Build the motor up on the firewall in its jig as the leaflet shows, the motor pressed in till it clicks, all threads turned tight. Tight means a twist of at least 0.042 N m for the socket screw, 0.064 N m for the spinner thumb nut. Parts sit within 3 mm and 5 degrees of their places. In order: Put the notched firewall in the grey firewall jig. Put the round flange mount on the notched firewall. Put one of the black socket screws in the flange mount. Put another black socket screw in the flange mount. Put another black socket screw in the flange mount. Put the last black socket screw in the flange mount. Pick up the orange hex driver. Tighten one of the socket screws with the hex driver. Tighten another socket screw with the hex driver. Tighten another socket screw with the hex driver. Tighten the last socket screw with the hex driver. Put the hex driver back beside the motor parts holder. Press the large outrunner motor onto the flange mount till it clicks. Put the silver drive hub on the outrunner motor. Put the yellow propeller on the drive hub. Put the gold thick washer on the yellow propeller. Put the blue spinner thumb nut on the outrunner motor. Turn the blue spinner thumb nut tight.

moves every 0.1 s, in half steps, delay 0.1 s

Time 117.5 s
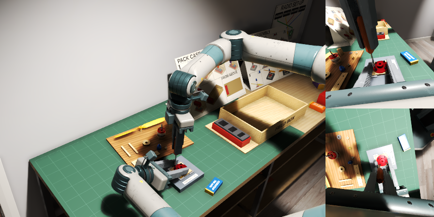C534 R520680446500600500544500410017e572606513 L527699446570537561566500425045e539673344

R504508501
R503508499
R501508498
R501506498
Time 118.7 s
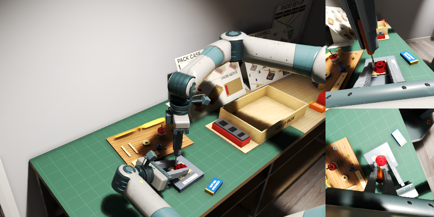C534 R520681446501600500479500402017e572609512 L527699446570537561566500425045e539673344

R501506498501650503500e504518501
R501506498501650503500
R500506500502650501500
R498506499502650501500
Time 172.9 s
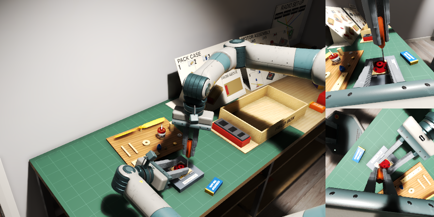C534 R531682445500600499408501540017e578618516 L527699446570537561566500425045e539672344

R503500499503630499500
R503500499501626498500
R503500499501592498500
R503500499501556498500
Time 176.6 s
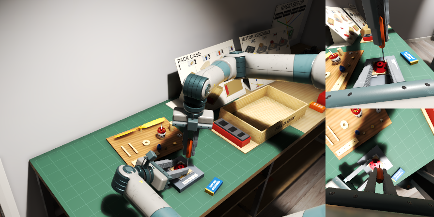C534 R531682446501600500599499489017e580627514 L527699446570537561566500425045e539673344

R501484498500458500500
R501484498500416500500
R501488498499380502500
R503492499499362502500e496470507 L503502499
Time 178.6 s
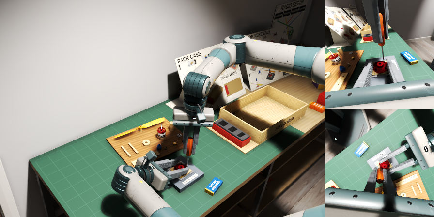C534 R531681446500600500401500483017e577612516 L527699446570537561566500425045e539673344

R501498498499354502500e496480499
R503498499500354500500
R503498499500354500500
R501498498500352500500
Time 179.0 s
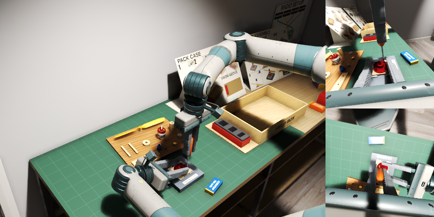C534 R531680446500600500450500414017e577609517 L527699447570537561566500425045e539673344

R501498498500352500500
R501498498500352500500
R501498498500352500500
R501498498500360500500
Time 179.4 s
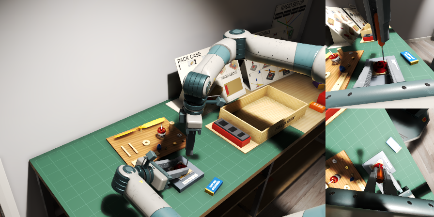C534 R531680446501600500516500401017e576607517 L527699447570537561566500425045e539673344

R501502498500396500500
R503504499500438500500
R503506499
R503508499
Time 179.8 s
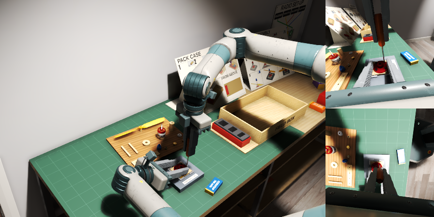C534 R531681446501600500557500418017e576606516 L527699447570537561566500425045e539673344

R503508499
R501508498
hold
R499502497500506500500
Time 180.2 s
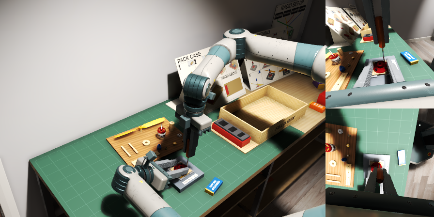C534 R531682446501600500558500418017e576607516 L527699446570537561566500425045e539673344

R499502497500534500500e498500499
R501502498500568500500
R501502498502598501500
R501502498502612501500
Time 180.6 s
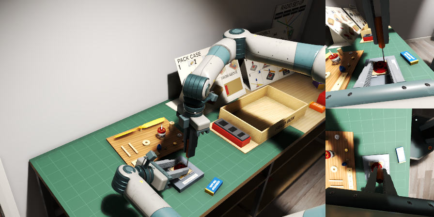C534 R531682445501600500535500406017e576607516 L527699446570537561566500425045e539673344

R501502498502618501500
R500502500500620500500
R500502500500622500500
R500502500500616500500
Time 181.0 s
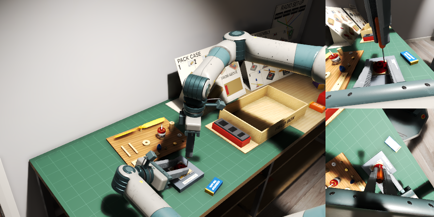C534 R531682445501600500475500403017e576610516 L527699446570537561566500425045e539673344

R500500500502586501500
R500500500502552501500
hold
hold
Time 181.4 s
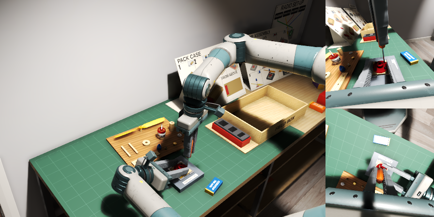C534 R531682445501600500442500419017e577611516 L527699446570537561566500425045e539673344

hold
hold
hold
hold
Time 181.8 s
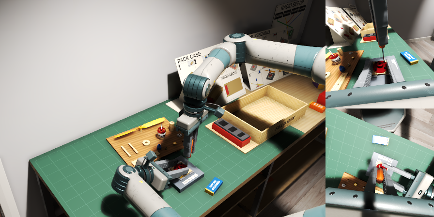C534 R531682445501600500441500420017e577611516 L527699446570537561566500425045e539673344

hold
R500500500502538501500e498500499
R500500500502578501500
R500500500502612501500
R500500500502626501500
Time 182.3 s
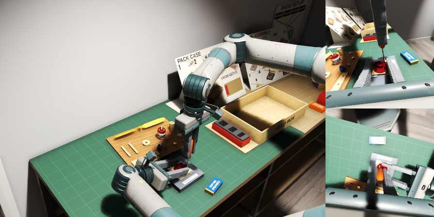C534 R531682445501600499420500440017e577612516 L527699446570537561566500425045e539673344

R500500500503632499500
R502500501503628499500
R502500501503596499500
hold
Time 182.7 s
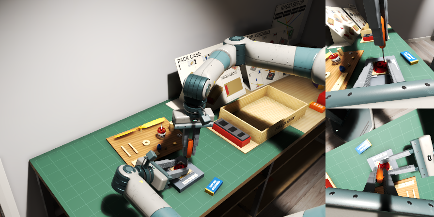C534 R531682446500600500400500499020e578614516 L527699446570537561566500425045e539673344

hold
R501500498500512500500
hold
hold
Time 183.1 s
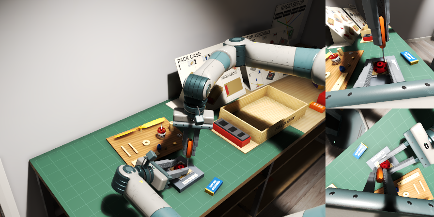C534 R531682446500600500400500510020e578615516 L527699447570537561566500425045e539673344

hold
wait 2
R501500498501476498500
R501500498500452500500
R501500498500450500500
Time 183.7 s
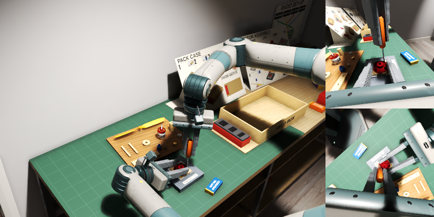C534 R531682446500600500400500506020e578615516 L527699446570537561566500425045e539673344

hold
hold
hold
hold
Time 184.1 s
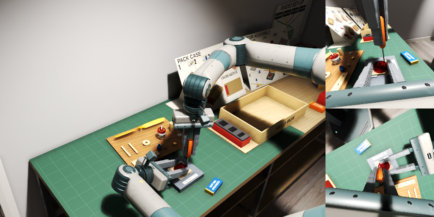C534 R531682446500600500401500487020e578614516 L527699447570537561566500425045e539673344

hold
R502500497500484500500e497494498
R502500497500472500500
R502498497500470500500
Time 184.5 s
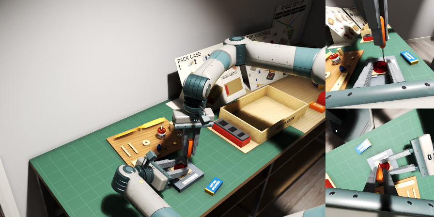C534 R531682446500600500402500482020e577613516 L527699446570537561566500425045e539673344

R501496498
R501494498
R501488498
R501482498
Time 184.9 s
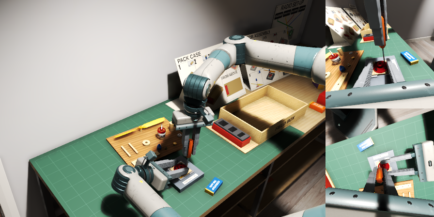C534 R531682446500600500404500473020e577613516 L527699447570537561566500425045e539673344

R501478498
R501472498
R499470497500498500500
R492474487500484500500
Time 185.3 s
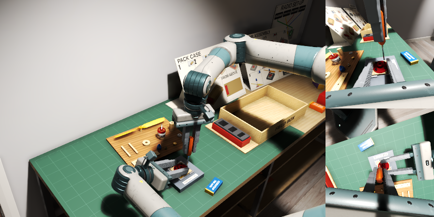C534 R531678446500600500404500473020e577611517 L527699447570537561566500425045e539673344

R481484478500468500500
R472492470500454500500
R471496468500446500500
R478498476500424500500
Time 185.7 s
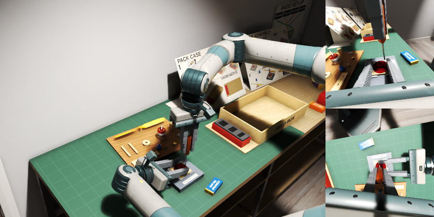C534 R527677442501600500413500451020e573609513 L527699446570537561566500425045e539673344

R488498485500402500500
R496498492499384502500
R499498497499374502500
R501498498499370502500
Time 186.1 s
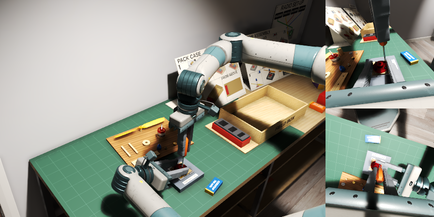C534 R526677440500600499447500415020e571608512 L527699446570537561566500425045e539673344

R501498498500370500500
R501498498500370500500e493482496
R501498498500370500500
R501498498500368500500
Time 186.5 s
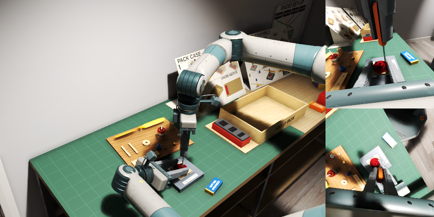C534 R525677440501600500514500401020e571606512 L527699446570537561566500425045e539673344

R503498499499376502500
R503498499499408502500
R503498499499446502500
R501498498502476501500
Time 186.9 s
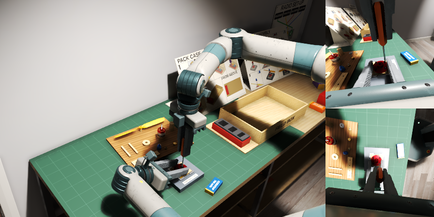C534 R526677440500600499564499423020e571605512 L527699446570537561566500425045e539673344

hold
hold
hold
hold
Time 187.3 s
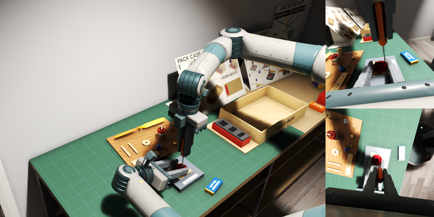C534 R526677440500600500566500425020e571604511 L527699446570537561566500425045e539673344

hold
R502500501
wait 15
R500504500
R500508500
R500514500
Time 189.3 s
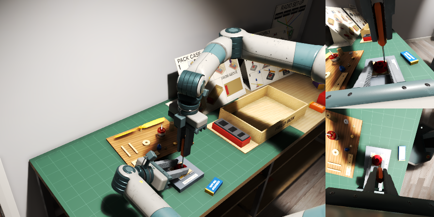C534 R525677441500600500566500425020e571605512 L527699446570537561566500425045e539673344

R501516498
R503516499
R503516499
R503512499
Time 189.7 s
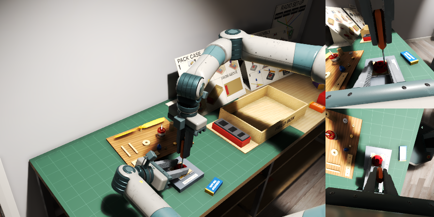C534 R525680441500600500566500425020e571606512 L527699446570537561566500425045e539673344

R501510498
R501508498
hold
R501506498
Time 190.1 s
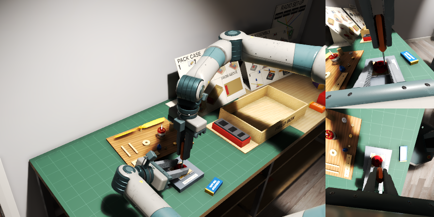C534 R525681441500600500566500425020e571607511 L527699446570537561566500425045e539673344

R499506497498506499500
R499506497498542499500
R499506497500584500500
R499506497500618500500
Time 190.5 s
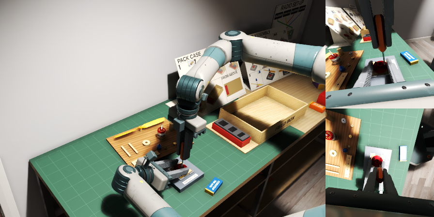C534 R525681441501600500559500419020e571608511 L527699446570537561566500425045e539673344

R501506498499636502500
R501506498499644502500
R500506500501646503500
R500506500502646501500e503518499
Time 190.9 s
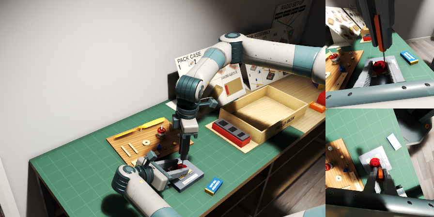C534 R526681441501600500484500401020e572611511 L527699446570537561566500425045e539673344

R500506500502646501500
R500506500502648501500
R500506500502648501500
R500506500502648501500
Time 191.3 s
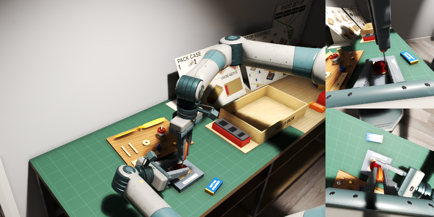C534 R525681440501600500426500432020e572613511 L527699446570537561566500425045e539673344

R501506503502640501500
R501506503500604500500
R502506501500562500500
hold
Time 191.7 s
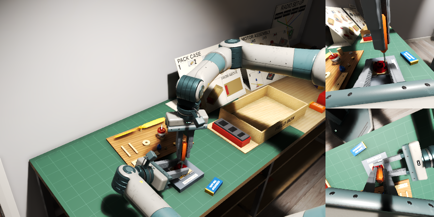C534 R525681440500600499400500493020e573616511 L527699446570537561566500425045e539673344

R502506501
R502506501503504499500
hold
hold
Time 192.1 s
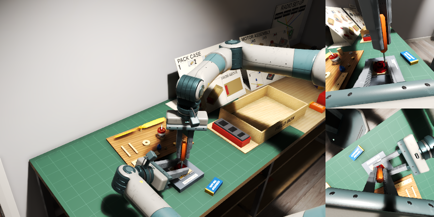C534 R525681440500600499400500500020e573616511 L527699446570537561566500425045e539673344

hold
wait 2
R502506501502486501500
R502506501502472501500
R502502501502472501500
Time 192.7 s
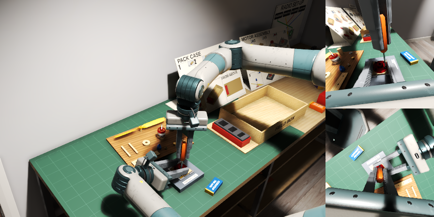C534 R525681440500600499400500496020e572616511 L527699446570537561566500425045e539673344

R502500501
R502494501
R502486501
R502476501500498500500
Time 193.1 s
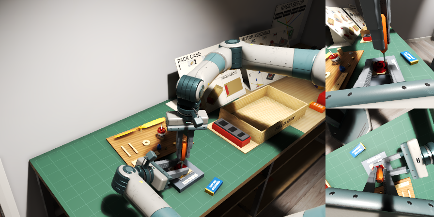C534 R525681441500600500401500488020e572615511 L527699446570537561566500425045e539673344

R503468499500496500500
R504474498500484500500
R506484499500464500500
R506492499500428500500
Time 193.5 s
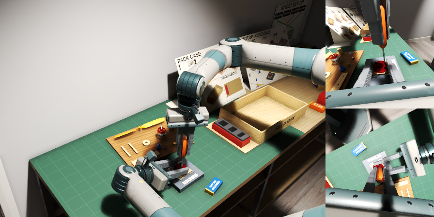C534 R525677441500600500402500481020e572613511 L527699446570537561566500425045e539673344

R504496498500394500500
R504498498500370500500
R502498497500358500500e496480499
R501498498500354500500
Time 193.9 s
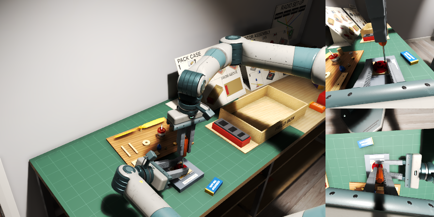C534 R526677441500600500430500429020e572611512 L527699446570537561566500425045e539673344

R501498498500354500500
R501498498500354500500
R501498498500352500500
R501498498500352500500
